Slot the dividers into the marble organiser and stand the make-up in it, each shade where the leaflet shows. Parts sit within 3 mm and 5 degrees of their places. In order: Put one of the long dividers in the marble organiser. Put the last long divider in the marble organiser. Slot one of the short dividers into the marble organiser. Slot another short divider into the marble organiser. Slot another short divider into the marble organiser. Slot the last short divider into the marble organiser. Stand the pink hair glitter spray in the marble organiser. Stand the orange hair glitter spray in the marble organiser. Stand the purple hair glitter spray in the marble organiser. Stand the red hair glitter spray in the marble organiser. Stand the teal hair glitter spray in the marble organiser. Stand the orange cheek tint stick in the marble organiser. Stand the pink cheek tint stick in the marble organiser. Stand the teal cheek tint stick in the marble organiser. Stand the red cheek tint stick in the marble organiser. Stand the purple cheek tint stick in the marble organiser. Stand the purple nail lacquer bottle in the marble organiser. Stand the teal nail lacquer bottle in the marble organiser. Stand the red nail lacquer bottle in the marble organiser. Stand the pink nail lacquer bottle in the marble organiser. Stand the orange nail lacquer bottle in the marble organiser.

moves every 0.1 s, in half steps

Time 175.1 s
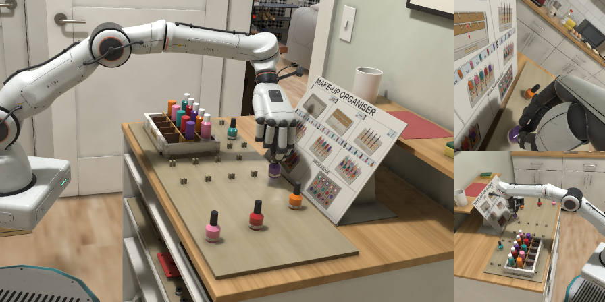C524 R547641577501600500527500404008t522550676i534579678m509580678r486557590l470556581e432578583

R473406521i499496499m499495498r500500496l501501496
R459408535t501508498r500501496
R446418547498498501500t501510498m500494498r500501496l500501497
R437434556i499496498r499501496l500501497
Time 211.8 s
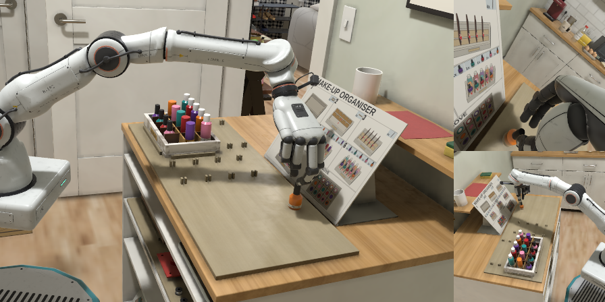C524 R558640543500600500544500410023t521544677i533588678m509589678r486557594l470555585e435580568

hold
hold
R497516500t500506500i500495500m500496500
R497532500
R497532500t500506500i500494500m500496501
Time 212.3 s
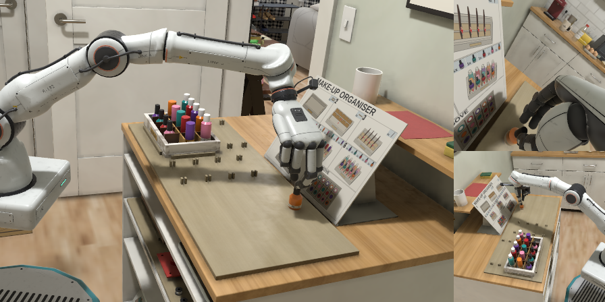C524 R558643543500600500544500410015t522549677i533584678m509586678r486557594l470555585e435580568

R497522500t500505500i500494500m500496500
R497512500t500505500i500494500m500495500
R497506500t500501500i500496500m500494500
Rt500505498i500498499m500499499
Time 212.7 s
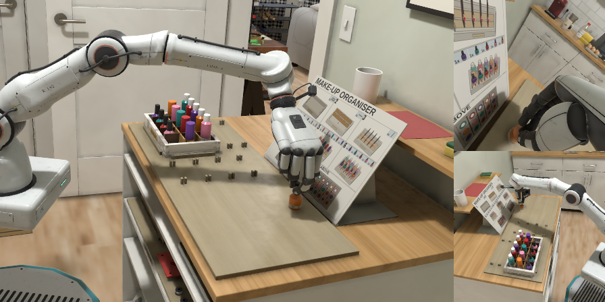C524 R558647543501600500544500410008t522551678i534579679m509581679r486557594l470555585e435580568

Rt500510496i499497498m500499498r500500497l500501497
R499500498t501514496i499496498m500497498r500500496l501500496
R499494498i499495498m500495498r500500496l501501496
R497472500500502500500t501511497r500500496l501501496
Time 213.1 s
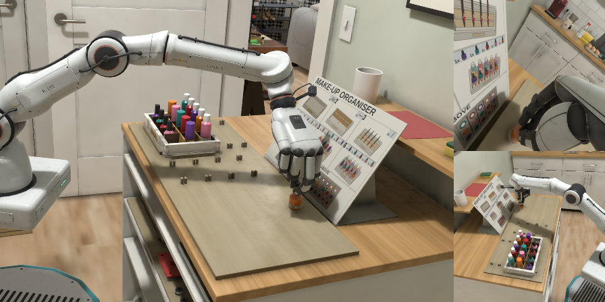C524 R558647543500600500544500410006t522554677i534579678m509583678r486557590l470556581e435580568

R494446505500504500500r500500496
R481424515500508500500i498494498r500501496l500501497
R465418527498510501500r500501496l500501497
R449422542498512501500
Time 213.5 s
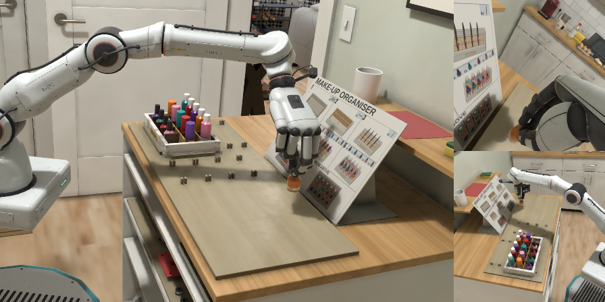C524 R554633546501600500539500408006t522554677i534579678m509583678r486558585l470558576e433577569

R437438552498514501500r499501496l500501497
R426454561498514501500
R422468563500514503500
R421478564500516503500r500502498l500501498
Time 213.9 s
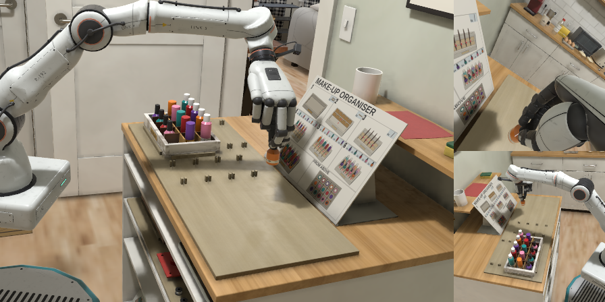C524 R540622558502600499529499404006t522554677i534579678m509583678r486559581l469559574e422565575

R418484567500516503500
R418490567501516504500
R419494566501518504500
R419496568500518503500
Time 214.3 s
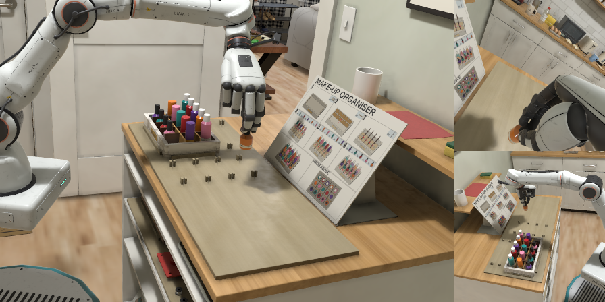C524 R525620571502600499519499402006t522554677i534579678m509583678r486560580l469560572e411557579

R416498568500516503500
R418500567501516504500
R419500566501516504500
R418500567501516504500
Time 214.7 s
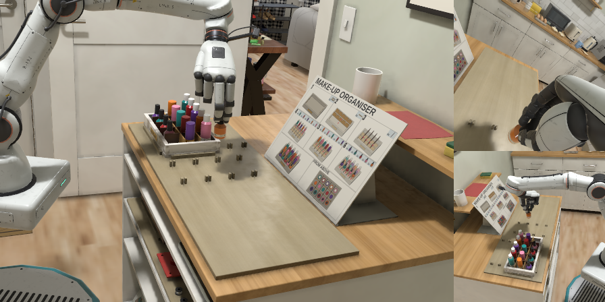C524 R507620586502600498506498400006t522554677i534579678m509583678r486560580l469560572e401553582

R416500568500516503500
R418498567500516503500
R419500566501514504500
R418500567501514504500
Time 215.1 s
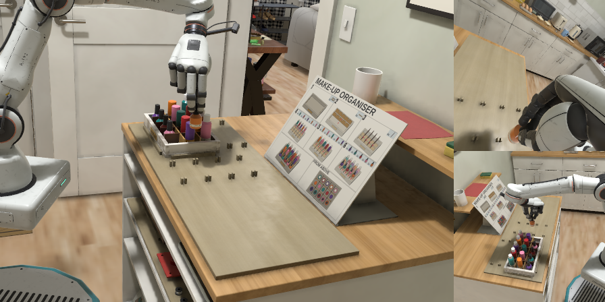C524 R487620602502600498493498400006t522554677i534579678m509583678r486560580l469560572e394550585

R422504563501512504500
R440524547500510503500
R463548527500508503500
R481554512502504503500
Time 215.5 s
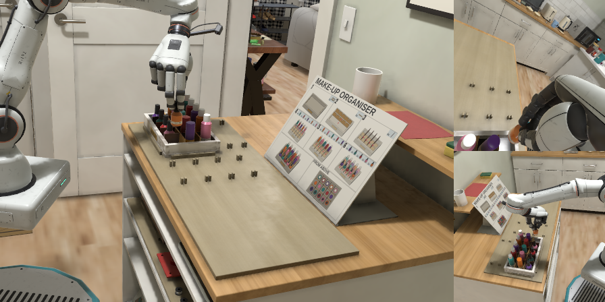C524 R474625613501600497486497401006t522554677i534579678m509583678r486560580l469560572e391549588

R494544502
R498524497
hold
hold
